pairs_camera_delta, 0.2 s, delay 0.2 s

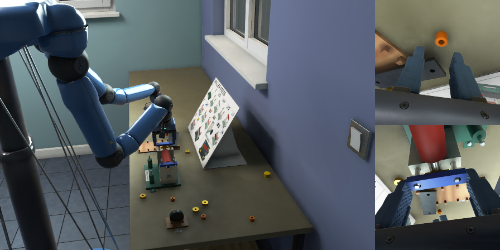R -104 73 1602, -3 70 71, -99 9 -13, 74. L -112 16 1940, 31 93 21, 60 -36 72, 36. Base. Camera 868, -3 -91 -42

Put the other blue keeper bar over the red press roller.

R: position x=+2 y=+1 z=+2 rotation rx=-0.3 ry=-0.1 rz=+0.0 grip=-9 | base forward=+0 left=+0 turn_left=+0.0
